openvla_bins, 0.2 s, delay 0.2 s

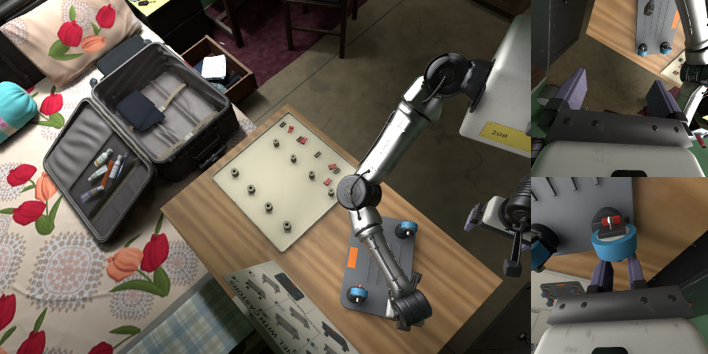R 395 404 1105, 15 43 89, 96 16 -24, 24. L 487 116 795, 15 43 89, -87 -38 33, 94. Base. Camera 1299, -15 -43 -89

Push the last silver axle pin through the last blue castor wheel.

127 123 118 128 128 128 67 128 128 128 128 128 128 255 128 128 128
